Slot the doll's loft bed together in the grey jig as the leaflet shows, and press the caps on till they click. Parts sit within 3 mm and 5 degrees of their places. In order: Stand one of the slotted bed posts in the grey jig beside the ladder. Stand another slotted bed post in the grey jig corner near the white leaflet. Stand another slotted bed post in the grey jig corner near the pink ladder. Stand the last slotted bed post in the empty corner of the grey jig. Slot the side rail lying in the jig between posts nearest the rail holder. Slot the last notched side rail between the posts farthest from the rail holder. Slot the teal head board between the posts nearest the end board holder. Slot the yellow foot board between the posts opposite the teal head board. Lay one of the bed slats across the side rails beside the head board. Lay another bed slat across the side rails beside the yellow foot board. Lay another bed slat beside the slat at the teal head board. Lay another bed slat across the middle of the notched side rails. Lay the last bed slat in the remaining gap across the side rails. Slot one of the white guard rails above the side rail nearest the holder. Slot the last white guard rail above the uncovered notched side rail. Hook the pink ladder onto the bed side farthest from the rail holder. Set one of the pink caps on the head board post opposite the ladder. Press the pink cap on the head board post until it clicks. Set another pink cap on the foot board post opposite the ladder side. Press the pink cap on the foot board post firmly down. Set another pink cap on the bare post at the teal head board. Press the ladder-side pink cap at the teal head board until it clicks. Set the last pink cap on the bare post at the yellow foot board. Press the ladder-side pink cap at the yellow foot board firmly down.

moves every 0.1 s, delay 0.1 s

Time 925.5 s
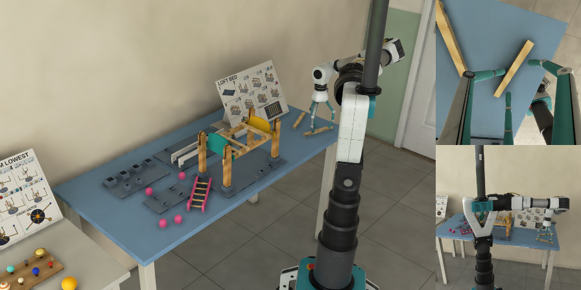C531 R624823817503600495547495412075t500485700i550529700m450529700e685705773

R500511499
R499509499
R499506498
hold
hold
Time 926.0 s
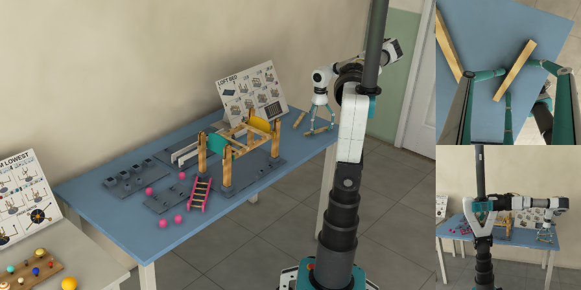C531 R624827817503600495547494412075t500485700i550529700m450529700e683706775

R500499499
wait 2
Rt500510497i491495500m509495500
hold
Rt500510497i491495500m509495500
Rt500508497i493496500m507496500
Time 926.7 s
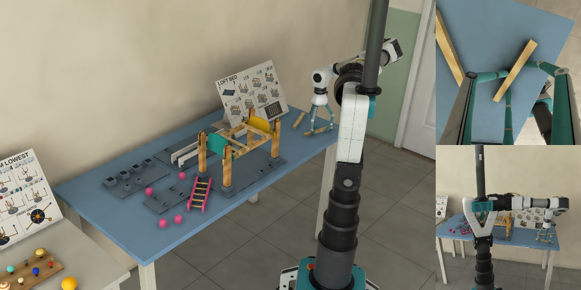C531 R624828817503600495547495412056t500494697i542524700m458525700e683706775

Rt500508497
Rt500509496i493495499m508494499
Rt500509496i493493499m507493499
Ri493491499m507491499
Ri495489499m504490499
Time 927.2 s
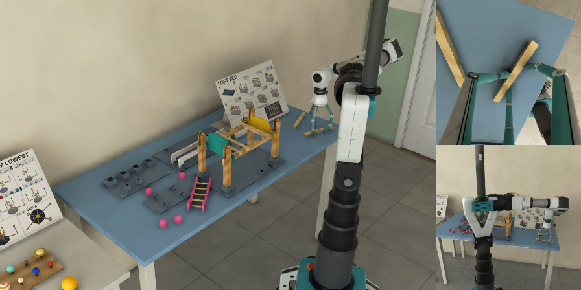C531 R624828817503600495547495412046t500498695i536524699m464524700e683706775

hold
Ri497490499m503490499
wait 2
R496494495501499500500
R491488491501496500500
R481477483501492500500e500499500
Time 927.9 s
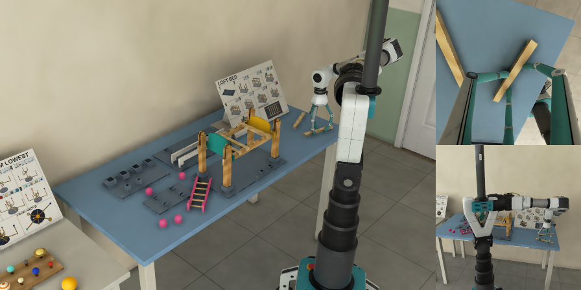C531 R624827817503600495547495412046t500496696i536522699m464522700e683706775

R471466475501486500500e500497500
R460454465501478500500e497494502
R452444458501470499500e493494505
R446437452501462498500e486495510
R442432449501456498500e478496515
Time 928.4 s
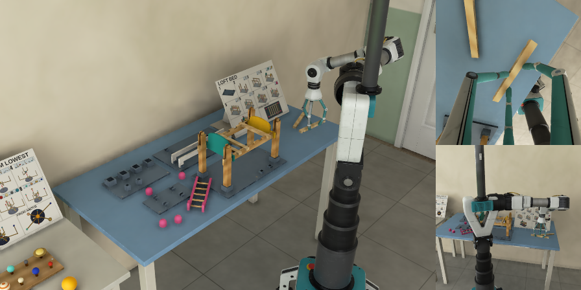C531 R612813806503600498566496425046t500496696i536522699m464522700e684703774

R440430448501451498500e471499519
R440430447501448497500e461502524
R440432447501447496500
R439435447500447495500
R440443446500448494500
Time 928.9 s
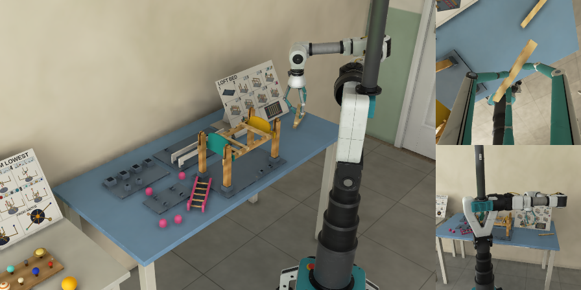C531 R587785786506600504599495484046t500496696i536522699m464522700e671703782

R440451446500450494500
R440461446499453494500
R440470447499458495500
R440480447499466495500e410498507
R441489447500475496500e412496499
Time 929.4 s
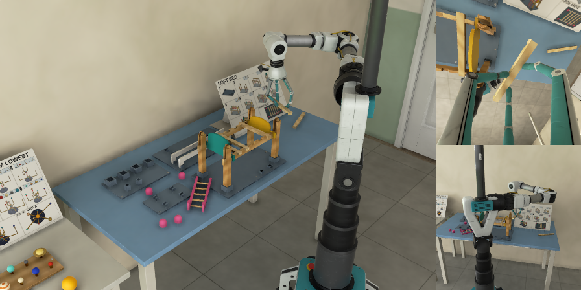C531 R562766765510599509585487552046t500496696i536522699m464522700e636704793

R441497447500485498500
R441507447
R443519449
R447529452
R453536458
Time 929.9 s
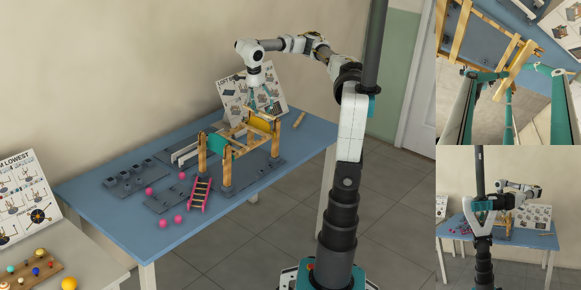C531 R537766744511599511570484570046t500496696i536522699m464522700e598704789

R460537464
R469533471
R477526478
R485517485e486505492
R491509491
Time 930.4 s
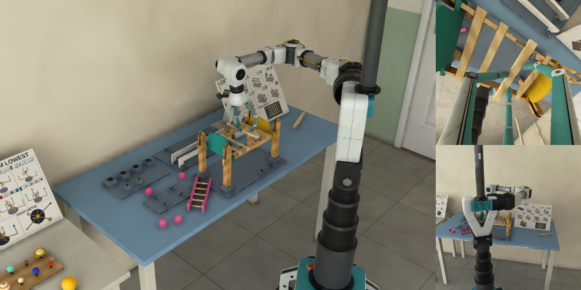C531 R521780730512599511570484570046t500496696i536522699m464522700e579710781

R496504495
hold
hold
hold
hold
